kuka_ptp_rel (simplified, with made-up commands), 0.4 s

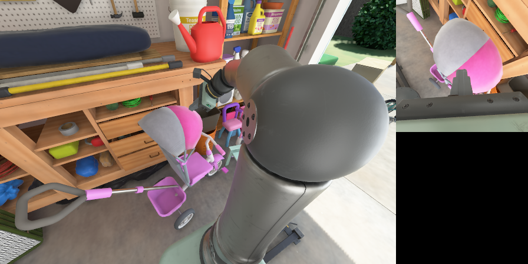R joints 14 -2 -15 112 45 62 65, 478 -91 1167, 51 43 -74, 83 -47 30, 0. Torso joints 490. Camera 7 113 1506, 66 -32 -68, -44 -90 0

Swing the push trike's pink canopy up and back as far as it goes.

PTP_REL {A1 5.93, A2 15.86, A3 -3.52, A4 -16.01, A5 5.17, A6 13.66, A7 -11.44}
